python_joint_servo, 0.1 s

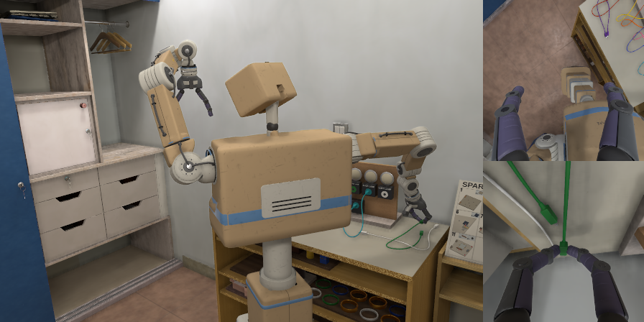R joints 63 97 -108 84 -31 -20 64, 186 -780 51, 14 -50 -85, 97 24 1, 8, tips 0 -12 145, 0 12 146. L joints 161 13 -147 66 79 115 13, 334 196 588, 15 0 -99, 0 -100 0, 126, tips 0 75 146, 0 -74 147. Torso joints 585. Base. Camera -1090 442 741, 93 -28 -23, -30 -95 -5
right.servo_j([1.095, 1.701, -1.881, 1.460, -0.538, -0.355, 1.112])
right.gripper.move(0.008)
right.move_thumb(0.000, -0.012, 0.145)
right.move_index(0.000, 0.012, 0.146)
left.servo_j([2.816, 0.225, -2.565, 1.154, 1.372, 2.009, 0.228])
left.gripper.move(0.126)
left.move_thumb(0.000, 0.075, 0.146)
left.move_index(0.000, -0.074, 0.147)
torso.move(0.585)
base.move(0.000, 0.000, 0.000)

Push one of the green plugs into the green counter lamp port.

right.servo_j([1.149, 1.866, -1.722, 1.616, -0.669, -0.363, 1.055])
right.gripper.move(0.000)
right.move_thumb(0.000, 0.004, 0.138)
right.move_index(0.000, -0.012, 0.134)
left.servo_j([2.816, 0.226, -2.566, 1.154, 1.374, 2.008, 0.228])
